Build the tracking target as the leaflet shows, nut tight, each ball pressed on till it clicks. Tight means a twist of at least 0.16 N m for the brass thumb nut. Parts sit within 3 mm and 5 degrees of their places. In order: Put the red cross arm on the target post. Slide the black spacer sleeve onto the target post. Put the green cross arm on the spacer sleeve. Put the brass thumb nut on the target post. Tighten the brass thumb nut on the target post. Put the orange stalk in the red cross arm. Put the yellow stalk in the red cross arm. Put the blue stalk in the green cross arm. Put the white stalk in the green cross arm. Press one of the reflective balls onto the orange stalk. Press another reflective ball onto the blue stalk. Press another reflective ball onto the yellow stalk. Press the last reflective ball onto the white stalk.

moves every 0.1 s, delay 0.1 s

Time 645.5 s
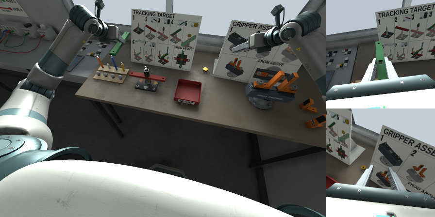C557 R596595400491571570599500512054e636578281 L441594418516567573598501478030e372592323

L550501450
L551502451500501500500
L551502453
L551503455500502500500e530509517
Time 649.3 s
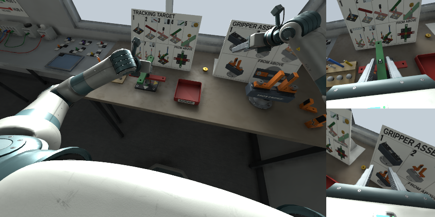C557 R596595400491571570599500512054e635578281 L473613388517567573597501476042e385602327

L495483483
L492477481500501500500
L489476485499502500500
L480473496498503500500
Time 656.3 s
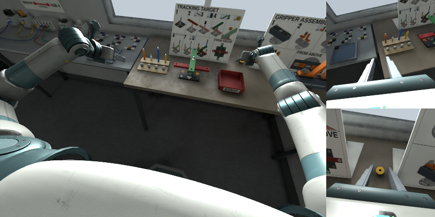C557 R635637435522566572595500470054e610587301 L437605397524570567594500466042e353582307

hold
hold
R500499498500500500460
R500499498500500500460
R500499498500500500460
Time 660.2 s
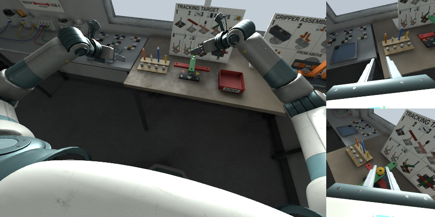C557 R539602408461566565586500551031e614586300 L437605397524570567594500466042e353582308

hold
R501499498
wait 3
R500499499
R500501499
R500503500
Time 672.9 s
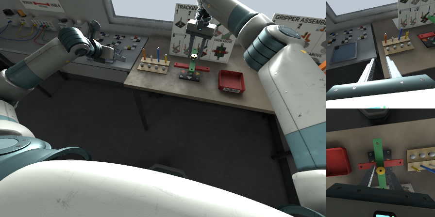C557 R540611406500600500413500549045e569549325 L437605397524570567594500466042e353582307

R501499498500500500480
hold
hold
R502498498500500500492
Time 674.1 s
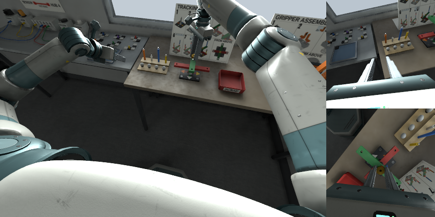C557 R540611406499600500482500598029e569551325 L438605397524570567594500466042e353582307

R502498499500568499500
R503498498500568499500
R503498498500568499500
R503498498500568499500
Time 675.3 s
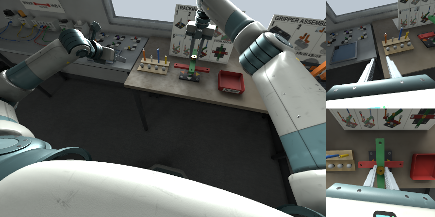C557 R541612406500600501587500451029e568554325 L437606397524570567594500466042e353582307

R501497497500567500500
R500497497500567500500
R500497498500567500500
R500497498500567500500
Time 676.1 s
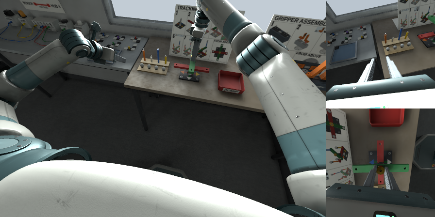C557 R541612406500600500451500413029e566555326 L437606397524570567594500466042e353582307

hold
hold
hold
hold
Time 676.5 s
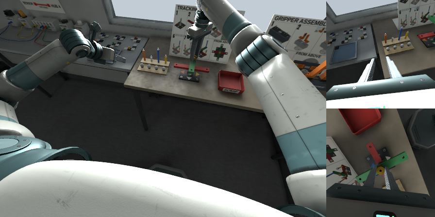C557 R541612406500600500422500438029e566556326 L437606397524570567594500466042e353582307

R501499498500500500500
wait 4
R501499498500500500500
hold
hold
hold
R501499498500500500516
hold
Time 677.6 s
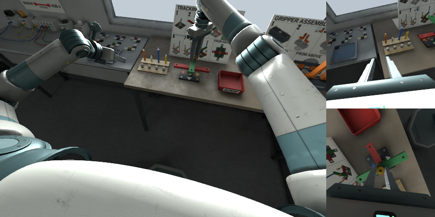C557 R541612406501600500421500438029e566556326 L437606397524570567594500466042e353582307

hold
hold
R500498498500493501500
R500498499500473501500
R500497499500453501500
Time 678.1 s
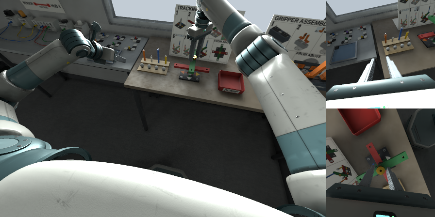C557 R541612406501600499422500437045e566556325 L437606397524570567594500466042e353582307

R500497499500439500500
R500498499501435500500
R500498499501433500500
R501499498500433501500
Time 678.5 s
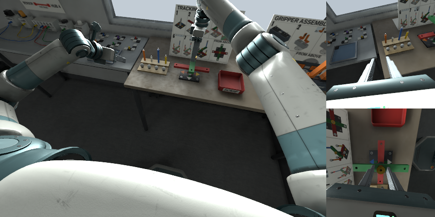C557 R540612406500600500482500402045e567554326 L437606397524570567594500466042e353582307

R501498498500433501500
R501499498500433501500
R501498498500432500500
R501499498500432500500
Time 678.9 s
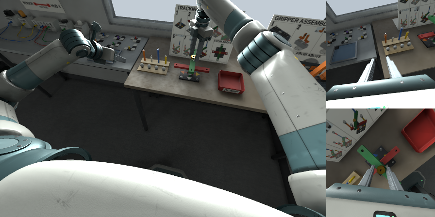C557 R540612407500600500557500418045e567553326 L437606397524570567594500466042e353582307

R500499498500432500500
R500499498500433500500
R501498498500433501500
R501498498500433501500
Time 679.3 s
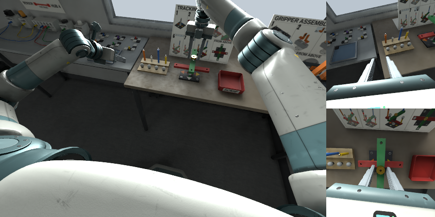C557 R540612407500600499596499473045e566552326 L437606397524570567594500466042e353582307

R501498498500433500500
R501499498500433500500
R501499498500433500500
R501499497500432500500
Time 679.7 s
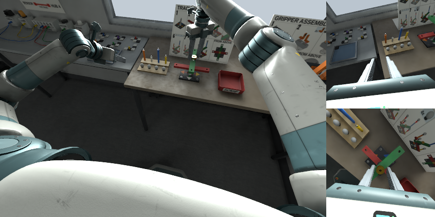C557 R541611407501600499582500557045e566551326 L437606397524570567594500466042e353582307

R501498497500432501500
R501498498500432500500
R501499498500433500500
R500499498500433500500
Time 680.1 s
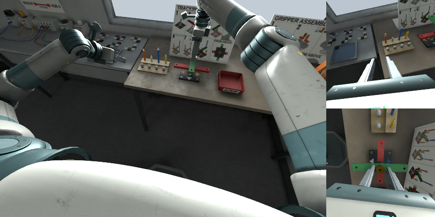C557 R541611407501600500517500599045e567550326 L437606397524570567594500466042e353582307

R500499498500433500500e495502500
R501499498500439500500
R501499498500459500500
R501499498500479500500
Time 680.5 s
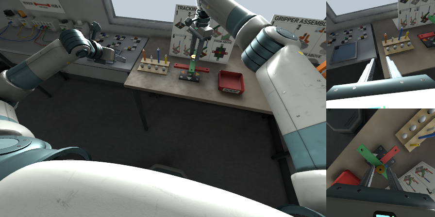C557 R541611407501600501446500584045e568550325 L437606397524570567594500466042e353582307

hold
hold
hold
R500499497500500500479
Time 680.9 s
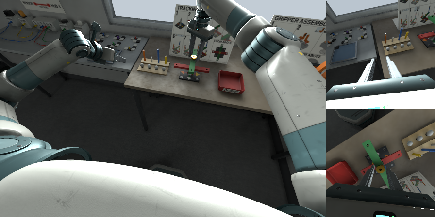C557 R541611407501600501437500577045e568550325 L437606397524570567594500466042e353582307

hold
hold
hold
R500499498500501501500
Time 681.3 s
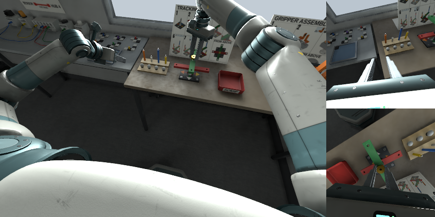C557 R541611407501600500437500577029e568550325 L437606397524570567594500466042e353582307

R500499498500516501493
R500499498500537500504
R500499497500555500500
R500499497500564501500
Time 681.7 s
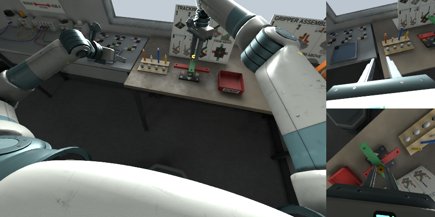C557 R541611407501600500465500594029e567550326 L437606397524570567594500466042e353582307

R499499497500567501500
R499499497501568500500
R499500497501568500500
R499500498501568500500
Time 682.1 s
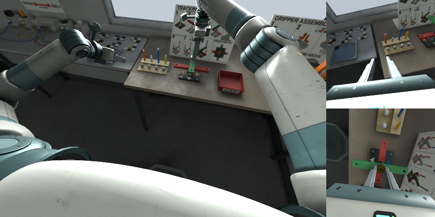C557 R541611406501600499542500591029e567551326 L437606397524570567594500466042e353582307

R499500498501568501500
R499500498501568500500
R500500499501568500500e494507500
R500500499501568500500
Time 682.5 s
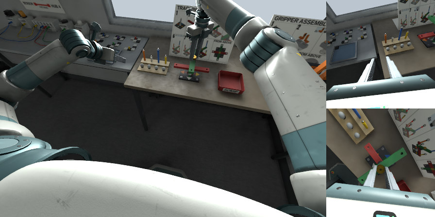C557 R540611406500600499594500535029e567551326 L437606397524570567594500466042e353582307

R500500499501568500500
R500500499501569500500
R500500499501569500500
R501500499501568499500
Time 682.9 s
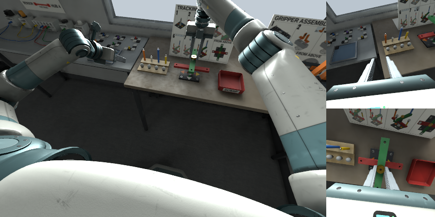C557 R540611406500600499594500467029e567553326 L437606397524570567594500466042e353582307

R501500499501568499500
R501500499501568499500
R502500499500568499500
R502500498500568500500
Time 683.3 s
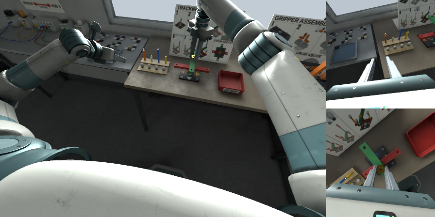C557 R540611406500600500533500406029e567554326 L437606397524570567594500466042e353582307

R502501498500568500500
R502501498500568499500
R502501497500568499500
R502501497500568500500
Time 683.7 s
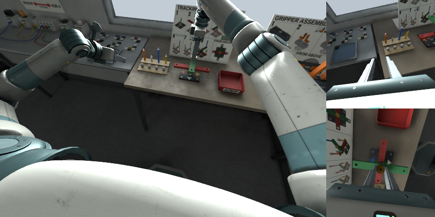C557 R540611406500600500456500410029e567554326 L437606397524570567594500466042e353582307

R502501497500552500500
R502501497500531500500
hold
hold
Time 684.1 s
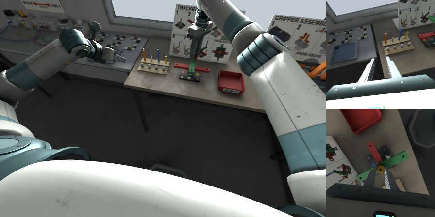C557 R540611406500600500421500438029e567555325 L437606397524570567594500466042e353582307

hold
hold
R501499498
hold
hold
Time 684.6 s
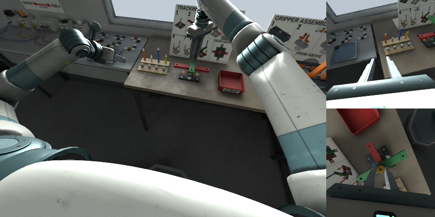C557 R540611407500600500420500440029e566555325 L437606397524570567594500466042e353582307

hold
R501499497500500500516
hold
hold
hold
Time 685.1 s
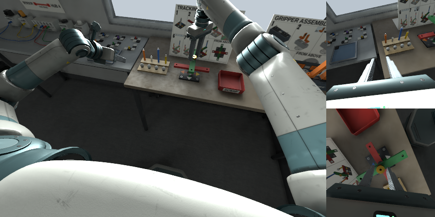C557 R540611406500600500420500440045e567555326 L437606397524570567594500466042e353582307

R501499498500496500500
R501500497500478500500
R502500497500457500500
R502500496500442500500
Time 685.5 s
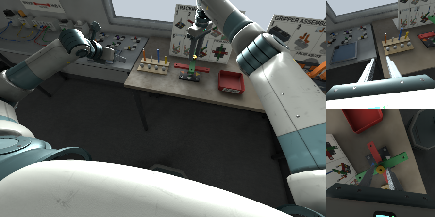C557 R540612406500600500435500424045e567555325 L437606397524570567594500466042e353582307

R502500497500435500500
R501499497500433500500
R501499497500433500500
R501499498500433500500
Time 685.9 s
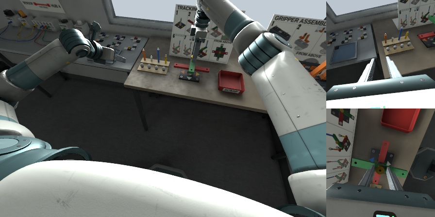C557 R541612406500600500505500400045e568554325 L437606397524570567594500466042e353582307

R501499498500433500500
R501499498500433500500
R500499498500433500500
R500500498500433501500
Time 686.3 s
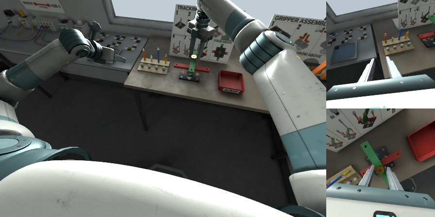C557 R541612406501600500574499433045e568553325 L437606397524570567594500466042e353582307

R500499498500433501500
R501499498500433501500
R501499498500433500500
R501499498501433500500
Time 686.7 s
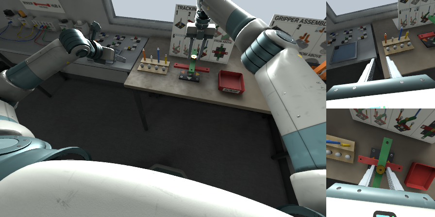C557 R541612406500600500600500495045e569552325 L437606397524570567594500466042e353582307

R501499498500432500500
R501499498500432501500
R501499498500433501500
R501499498500433501500
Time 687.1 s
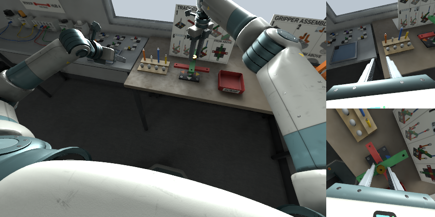C557 R541612406500600500567500574045e570551325 L437606397524570567594500466042e353582307

R501499498500437500500
R501499498500455500500
R500499498500475500500
hold
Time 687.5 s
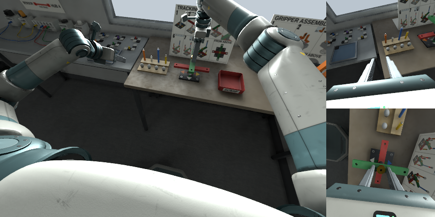C557 R541612406500600500518500598045e570551325 L437606397524570567594500466042e353582307

hold
hold
hold
R501499498500500500479
hold
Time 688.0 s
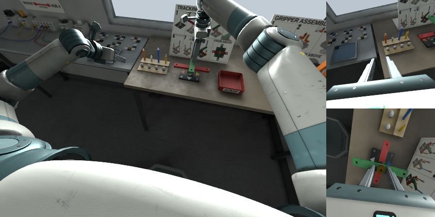C557 R541612406500600500513500599033e569550325 L437606397524570567594500466042e353582307

hold
hold
R501499496500512500500
R501499497500533500493
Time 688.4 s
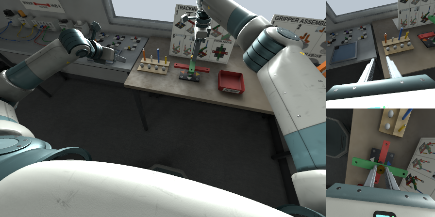C557 R541612406500600500514500599029e569550325 L437606397524570567594500466042e353582307

R501499497500552500504e494505500
R501499497500563500500
R501499498500567500500
R501499498500568500500
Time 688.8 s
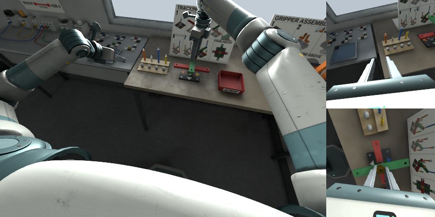C557 R541612406500600500572500569029e569552325 L437606397524570567594500466042e353582307

R501499498500568500500
R501499498500567500500
R501499498500567500500
R501499498500567499500
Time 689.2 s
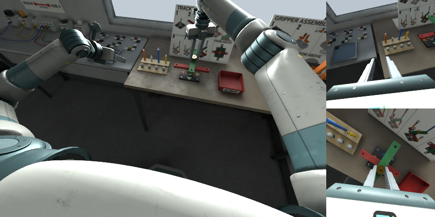C557 R541612406500600500600500498029e569552325 L437606397524570567594500466042e353582307

R501499498500568499500
R501498498500568500500
R501498498500568500500
R502498498500567500500
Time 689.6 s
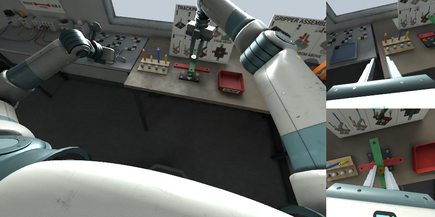C557 R540612406500600500569500427029e568553325 L437606397524570567594500466042e353582307

R502498498500567500500e490505502
R502498498500567500500
R502498498500567500500
R502498497500567500500
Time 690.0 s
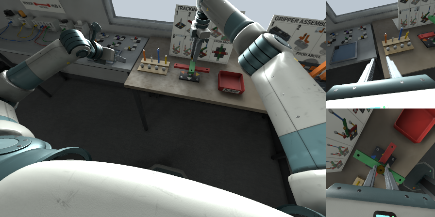C557 R540613406500600500498500400029e568555325 L437607397524570567594500466042e353582307

R502498497500568500500
R502498497500568500500
R501498497500556500500
R501498497500535500500
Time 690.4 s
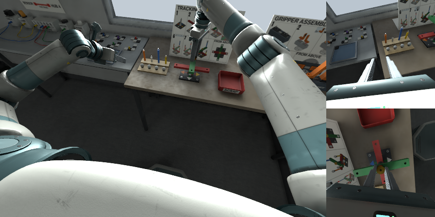C557 R540613406500600500429500429029e567556325 L437607397524570567594500466042e353582307

hold
hold
hold
hold
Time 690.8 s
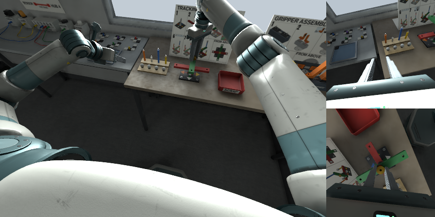C557 R540613406500600500420500440029e567556325 L437607397524570567594500466042e353582307

R501499497
hold
hold
hold
R501499497500500500516
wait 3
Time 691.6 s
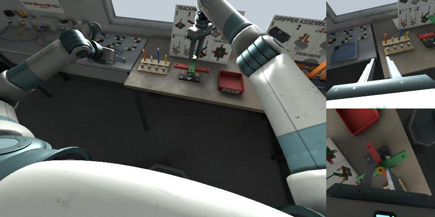C557 R540613406500600500420500440045e567556325 L437607397524570567594500466042e353582307

R500499499500498500500
R500498498500482500500e496492501
R501497497500460500500
R502497497500443500500
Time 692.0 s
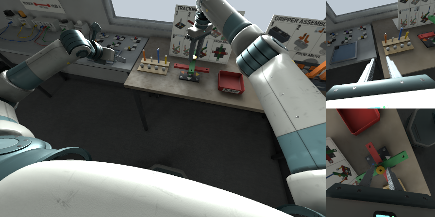C557 R540613406500600500427500432045e567555325 L437607397524570567594500466042e353582307

R502498497500436500500
R501499498500434500500
R501499498500433500500
R500499498500433500500
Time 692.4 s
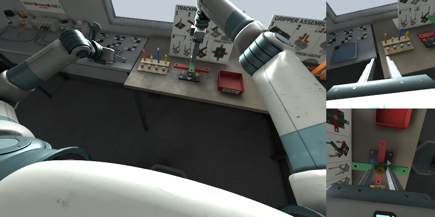C557 R541613406500600500491500400045e568553325 L437607397524570567594500466042e353582307

R500498498500433500500
R501499498500432500500
R501499498500432500500
R501499498500432500500
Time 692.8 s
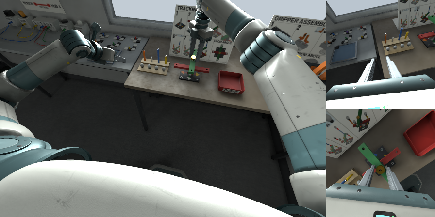C557 R541613406501600500565499424045e568552325 L437607397524570567594500466042e353582307

R501498498500433500500
R501498498500433500500
R501498498500433500500
R501499498500433500500
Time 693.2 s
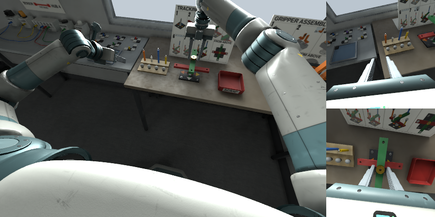C557 R541612406501600500600499492045e569551325 L437607397524570567594500466042e353582307

R501499498500433500500
R500499498500433501500
R501498498500432500500
R501499498500432500500
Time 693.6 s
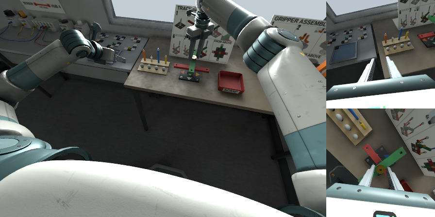C557 R541612406500600501576499564045e570551325 L437607397524570567594500466042e353582307

R501499498500433500500
R500499498499433500500
R500498498500433500500
R500498498500432500500
